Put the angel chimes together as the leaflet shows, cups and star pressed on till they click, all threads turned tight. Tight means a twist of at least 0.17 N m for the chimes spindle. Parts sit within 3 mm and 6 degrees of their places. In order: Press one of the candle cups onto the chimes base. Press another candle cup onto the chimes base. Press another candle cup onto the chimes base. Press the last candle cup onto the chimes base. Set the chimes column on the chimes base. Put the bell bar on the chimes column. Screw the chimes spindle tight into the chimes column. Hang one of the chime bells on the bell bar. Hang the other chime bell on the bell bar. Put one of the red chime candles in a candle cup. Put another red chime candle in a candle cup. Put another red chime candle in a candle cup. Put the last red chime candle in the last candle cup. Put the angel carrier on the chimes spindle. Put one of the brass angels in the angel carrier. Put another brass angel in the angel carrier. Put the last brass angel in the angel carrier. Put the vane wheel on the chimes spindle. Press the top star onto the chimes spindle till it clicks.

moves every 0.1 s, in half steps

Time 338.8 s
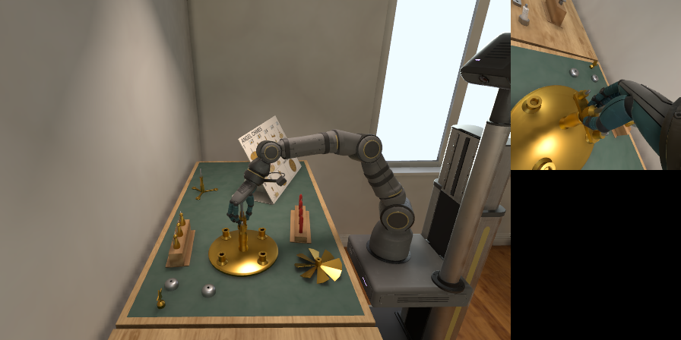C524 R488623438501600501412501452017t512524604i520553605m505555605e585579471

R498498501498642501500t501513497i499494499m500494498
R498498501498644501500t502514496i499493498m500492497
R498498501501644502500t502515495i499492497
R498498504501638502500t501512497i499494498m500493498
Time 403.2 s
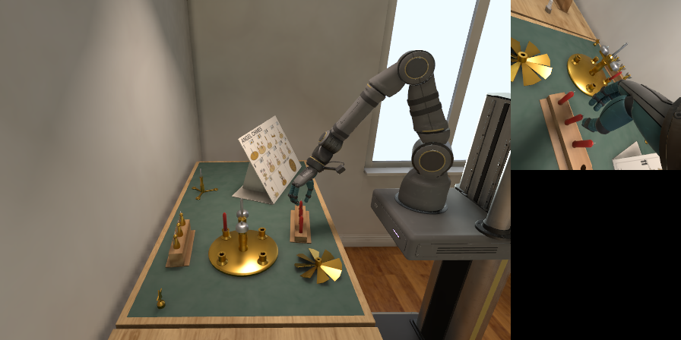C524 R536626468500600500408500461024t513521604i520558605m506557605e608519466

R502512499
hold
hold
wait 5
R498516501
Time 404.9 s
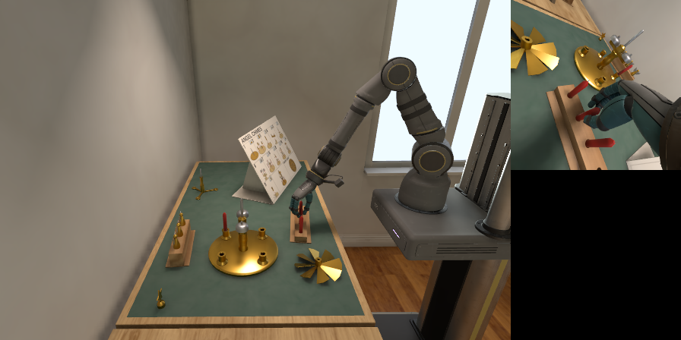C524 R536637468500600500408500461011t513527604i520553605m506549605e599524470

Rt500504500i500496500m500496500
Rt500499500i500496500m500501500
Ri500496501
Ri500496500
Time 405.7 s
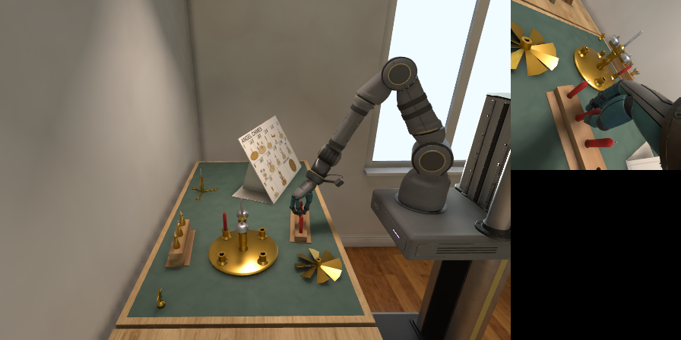C524 R536636468500600500408500461006t513528604i520545605m505548605e600523469

R500416500500502500500i499498499m500497499
R499392498500506500500t500506499i499496499
R497374497500510500500m500496499
R491366489500512500500t500507498m500496498
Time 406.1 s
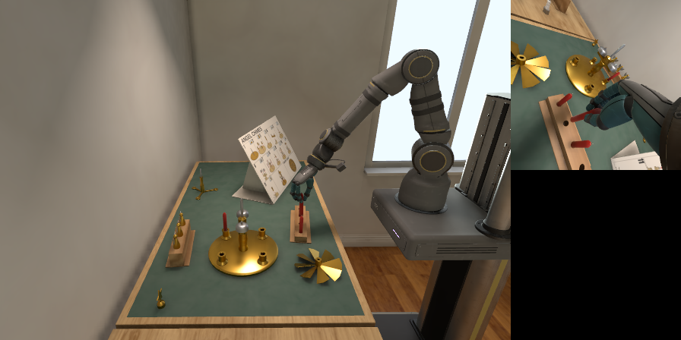C524 R536620467500600500407500463005t513529604i520545605m505548605e612518463

R485362479499512498500
R473372460499512498500t500509497m500495497
R459386441499514498500t500507498m499496498
R444414419500514500500
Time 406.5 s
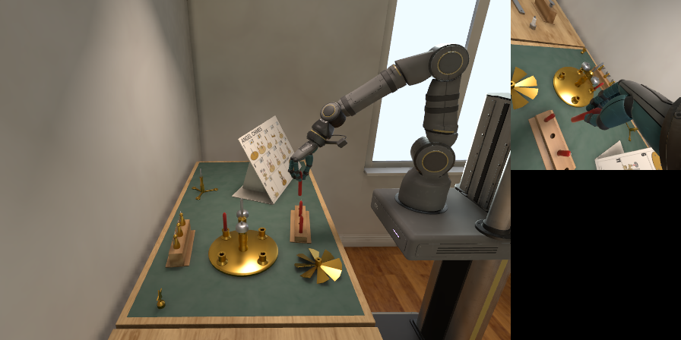C524 R533599462500600500405500470005t513529604i520545605m506548605e624515457

R430444402500514500500
R418470394500514500500
R408488391499514498500
R399496399498514501500
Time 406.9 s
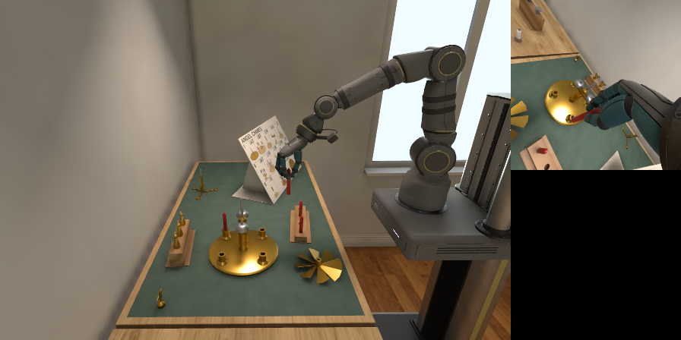C524 R521591446501600501403501477004t513529604i520545605m505548605e618516457

R388500408498512501500t500508498m500495498
R381500421498512501500t500509497
R373502436498514501500t500510497i499496499
R369508450498514501500i499495498m500494497
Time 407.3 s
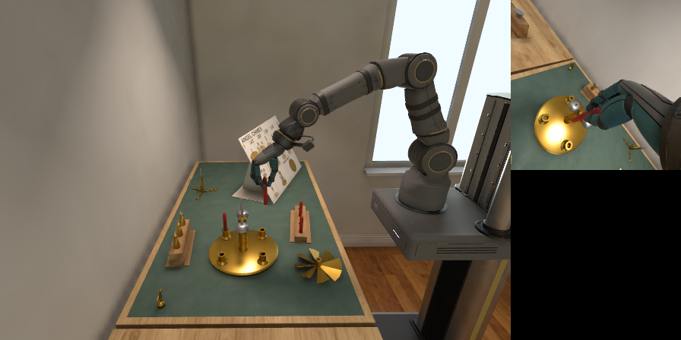C524 R502591431501600500401501484004t512530604i520545605m505548605e600522455

R365518461501514502500
R372538467501512502500
R386566474501514502500
R411592483498512501500
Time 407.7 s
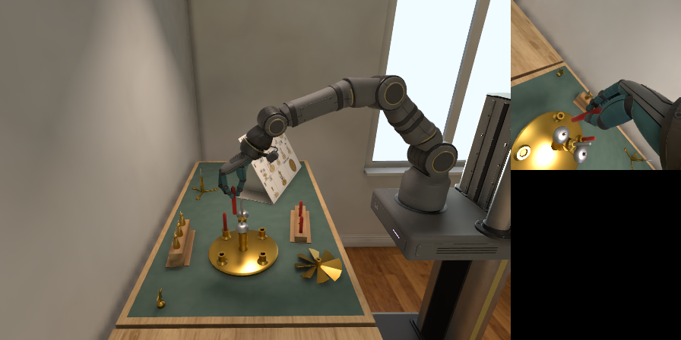C524 R481596425501600500400501491004t512530604i520544605m505548605e581536449

R437608490498512501500
R462610495498510501500
R482600500500510503500i499497499
R493582501501508502500t500508497i499498499
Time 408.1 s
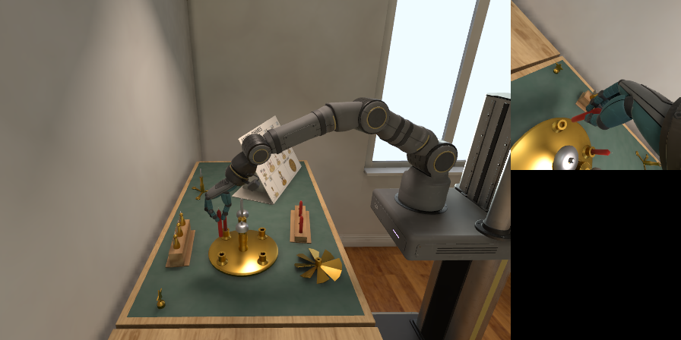C524 R473613423501600500400501497004t512530604i520544605m505548605e573548445

R498562504t500507498i500498500m500495498
R500542503500504500500
hold
R501508502i499498499
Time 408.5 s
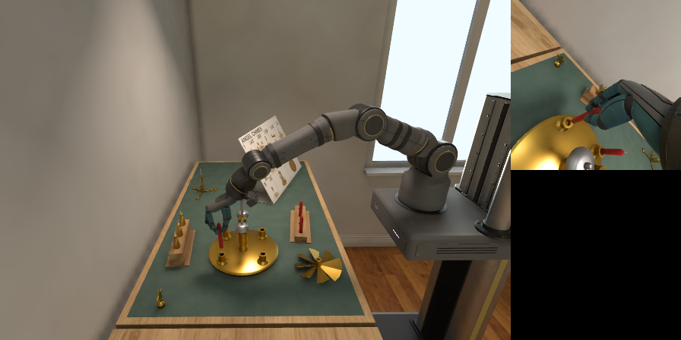C524 R472622423500600500400500500004t512530604i520545606m505548605e571551444

hold
hold
hold
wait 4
R500506500501500502500
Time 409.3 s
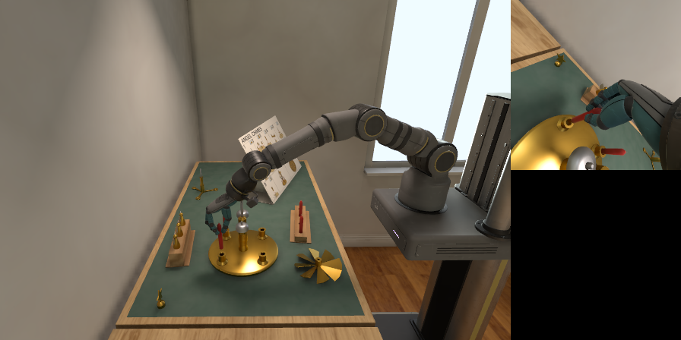C524 R472622423500600500400500500004t512530604i520545605m505548605e571551444

R503512500503500503500
R504518499
R503520500
R500520500
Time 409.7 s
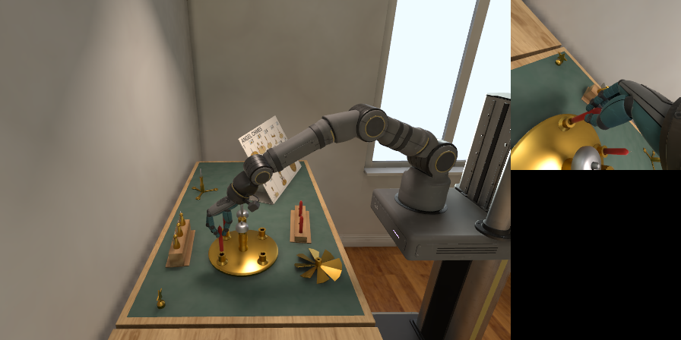C524 R473624423499600501400499500004t512530604i520545605m505548605e571552443

R500522503
R500518503
R501514502
R500508500
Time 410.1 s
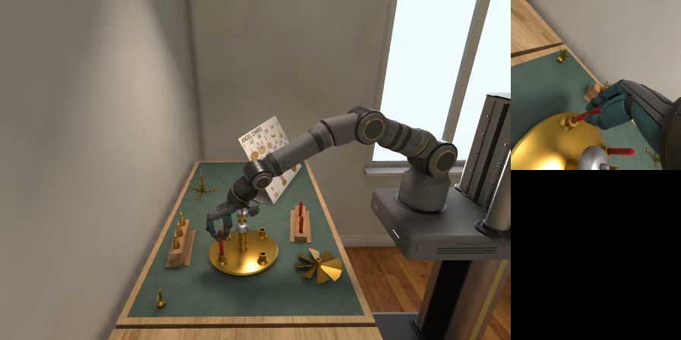C524 R473628423499600501400499500004t512530604i520545605m505548605e571553442

hold
hold
hold
R500508503
R500516503t499505498m500496498
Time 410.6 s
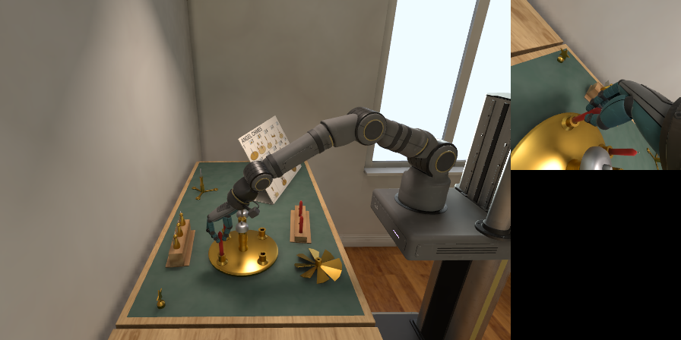C524 R473629423499600501400499500004t512530604i520545605m505548605e571554442

R500520503t500502500i500499500m500499500
R501516502t500499500i500501500m500501500
Rt500499500i500502500m500501500
Rt500498500i500502500m500502500
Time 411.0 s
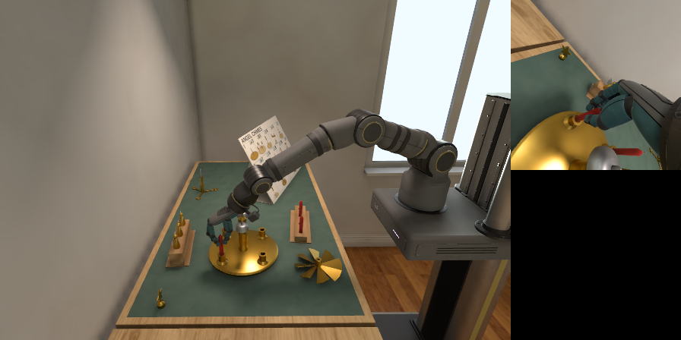C524 R473632423499600501400499500007t512528605i520546605m505549605e570555442

Rt500498500i500503500m500502500
Rt500495500i500507500m500506500
Rt501495500i500509500m500506500
hold
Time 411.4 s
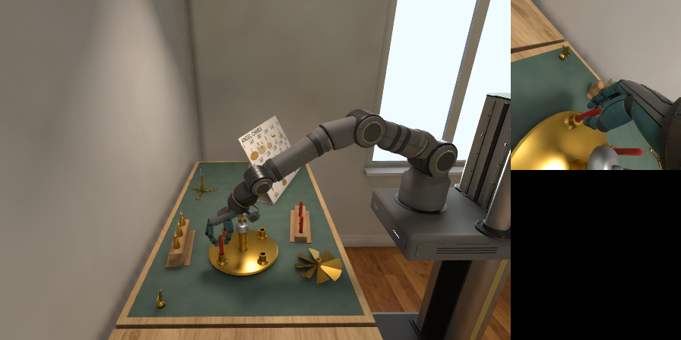C524 R473632423499600501400499500017t512524605i520552605m505554605e570555442

hold
R501482502
R501460502t500499500i500502500m500502500
R507430499
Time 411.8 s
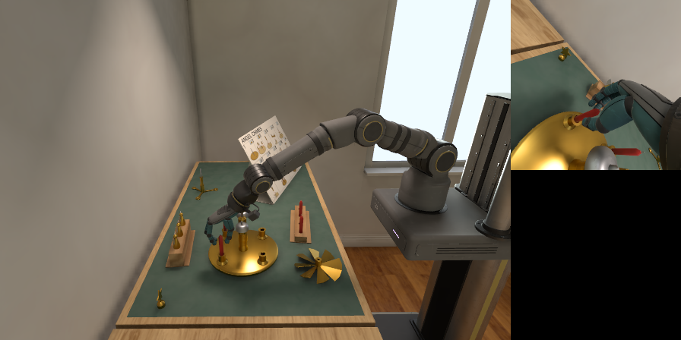C524 R473629423499600501400499500022t513522605i520557605m505557606e571554442

R520416496500498500500
R554426487500496500500
R592450476500494500500
R621478468500494500500
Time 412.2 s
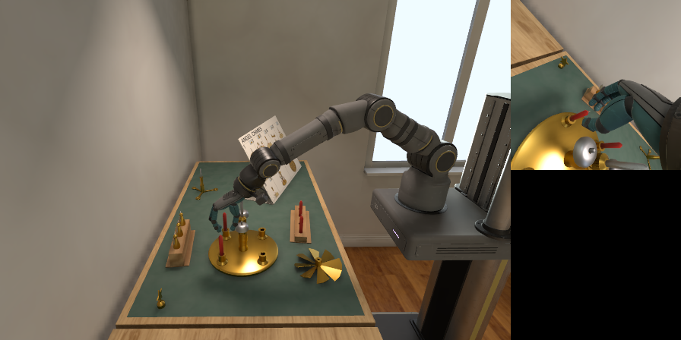C524 R479618421498600501400498499024t513521605i520558605m505558606e577543442

R635494467499494498500
R639504474499494498500
R639506484500494497500
R637508509500494497500
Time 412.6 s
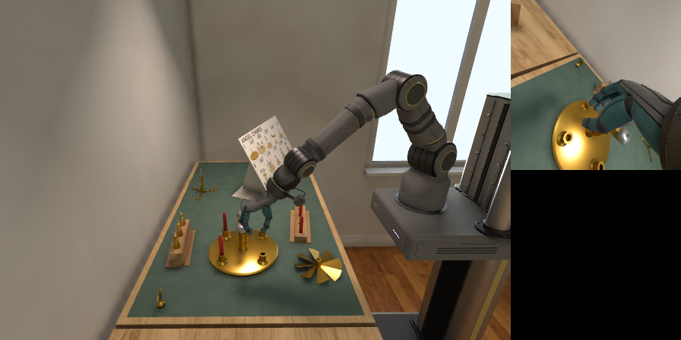C524 R501617416498600501400498495024t513521605i520558605m505558606e592529439

R632508534500494497500
R617508567
R599508589499494498500
R574508597
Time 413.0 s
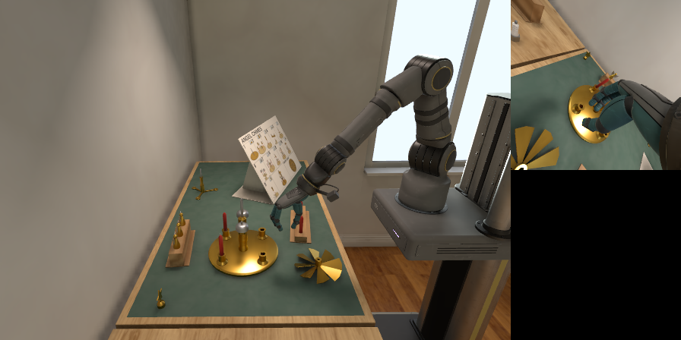C524 R521618424498600501400499492024t513521605i520558605m505558606e606521442

R552506595500496497500
R538506588500496497500
R528504578
R523504569
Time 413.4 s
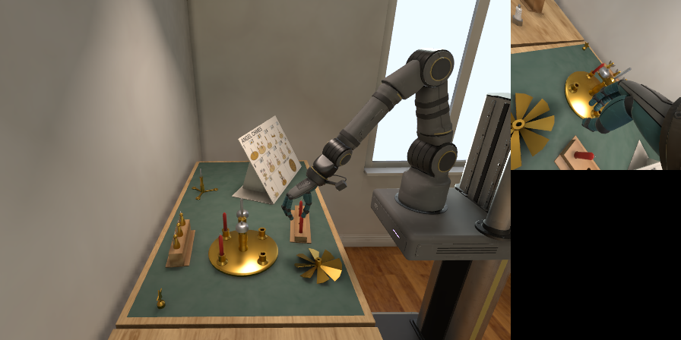C524 R529620439499600500401499489024t513521605i520558605m505558606e610518452

R519502562500498500500
R518504557
R520510559499498498500
R519520562499496498500
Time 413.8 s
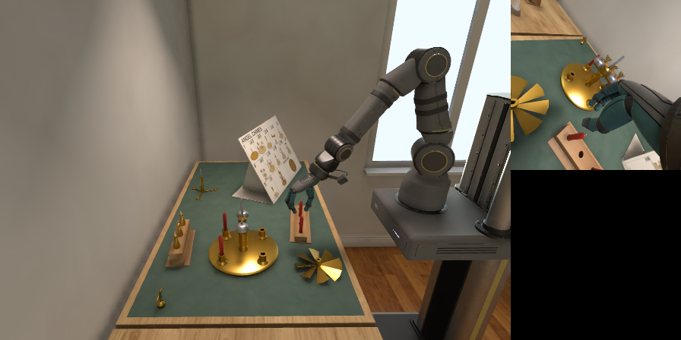C524 R533620448499600500401499488024t513521605i520558605m505558606e613517460

R517530553
R510536538e481510534
R505532519e478508518
hold
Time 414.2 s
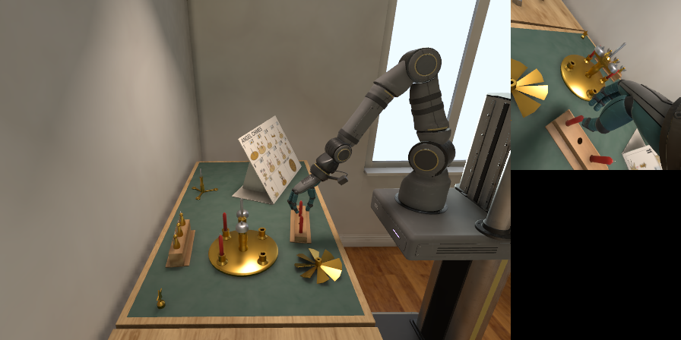C524 R535625455500600500401500487024t513521605i520558605m505558606e610518466

R500508503
hold
hold
hold
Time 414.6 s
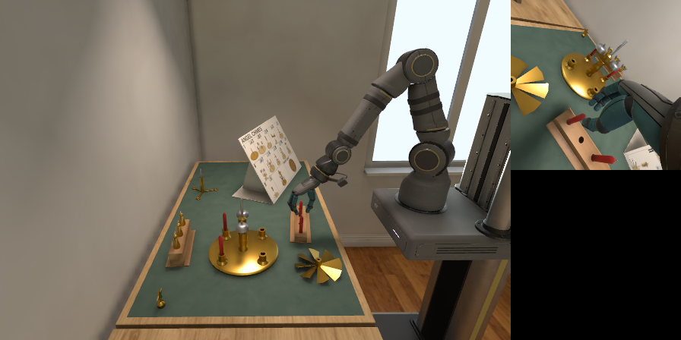C524 R535627455500600500401500487024t513521605i520558605m505558606e610519466

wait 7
R497516500
R498532501
R498546501
R500550503t500503500i500497500m500497500
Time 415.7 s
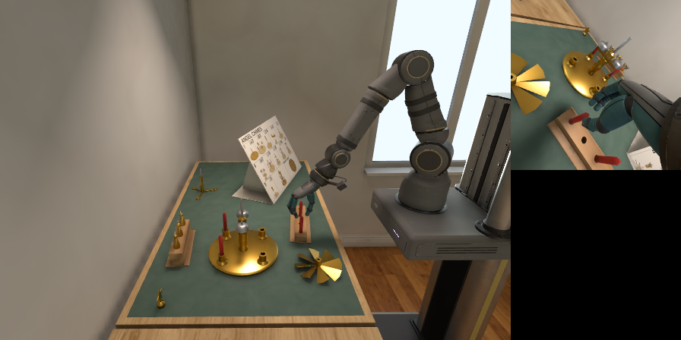C524 R535630455500600500401500487024t513521605i520558605m505558606e606520467

R501544502t500506500i500495500m500494500
R500534500i500495500
Rt500505500i500494500m500494500
R500508500t500505500i500494500m500494500
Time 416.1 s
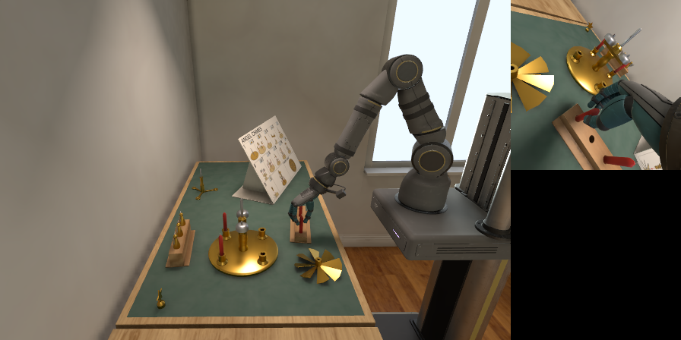C524 R535637455500600500401500487012t513527605i520552606m505552606e600523467

Rt500505500i500494500m500494500
Rt500505500i500494500m500494500
Rt500500499i500494499m500499499
Rt500505498i499498499m500497498
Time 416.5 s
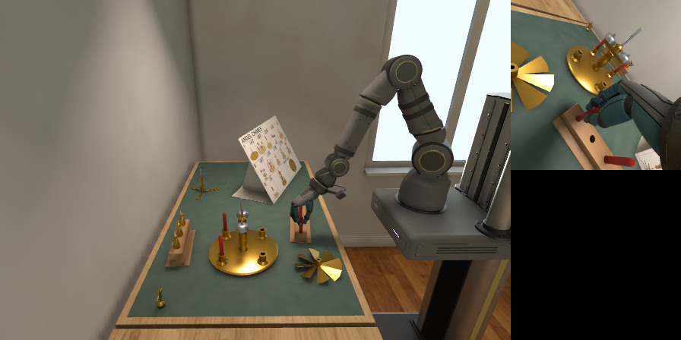C524 R535637455500600500401500487006t513528605i521546606m505547606e600523467

Rt501510497i499498499m500496498
R498500501t501513496i499497498m500495497
R498490501t501510497m500495498
R498474501
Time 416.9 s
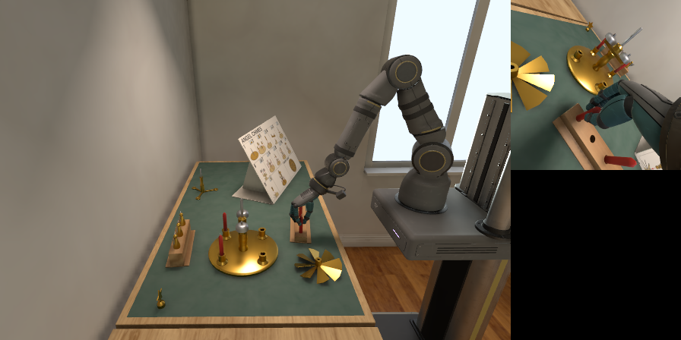C524 R535637455500600500401500487004t513530604i521546605m506548606e600523467

R497452500500496500500t501508498m499495498
R493430495500494500500
R482422484500488500500
R457428460500482500500
